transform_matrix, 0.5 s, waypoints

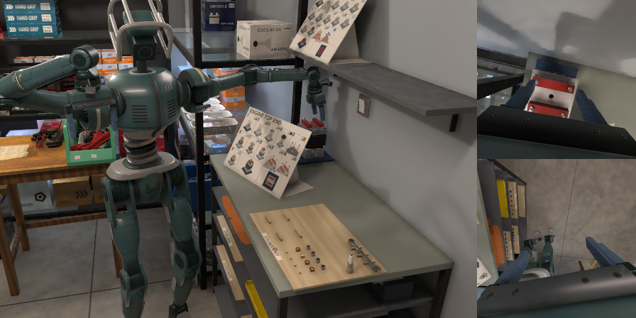R 359 -298 418, 0 0 -100, 0 -100 0, 110. L 158 831 219, 3 25 -97, 94 -33 -5, 80. Base. Camera 1571 -633 842, -75 53 -40, 57 82 1
right matrix: 1.000 0.000 -0.001 0.359 0.000 -1.000 0.000 -0.298 -0.001 0.000 -1.000 0.418; gripper: 0.110
left matrix: 0.337 0.941 0.033 0.158 0.909 -0.334 0.251 0.831 0.247 -0.054 -0.968 0.219; gripper: 0.080
base: 0.000 0.000 0.000

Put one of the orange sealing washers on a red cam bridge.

right matrix: 1.000 0.000 -0.001 0.360 0.000 -1.000 0.000 -0.298 -0.001 0.000 -1.000 0.418
left matrix: 0.379 0.924 -0.043 0.197 0.869 -0.340 0.359 0.801 0.317 -0.174 -0.932 0.228; gripper: 0.024
